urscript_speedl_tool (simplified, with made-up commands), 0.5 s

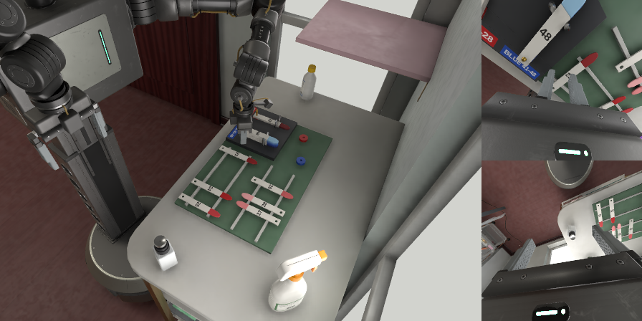R -338 548 487, 0 100 0, 63 0 78, 110. L 25 867 826, 0 100 0, 9 0 -100, 27. Base. Camera 952, 2 77 64, 100 -2 0

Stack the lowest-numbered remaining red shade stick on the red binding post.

right: speedl(in_tool([0.000, 0.000, 0.000, 0.00, 0.00, 0.00]), a=5)
right: rq_move(0)
left: speedl(in_tool([-0.037, 0.046, 0.073, 0.01, 0.00, 1.08]), a=5)
left: rq_move(192)
set_base([0.000, 0.000, 0.000])
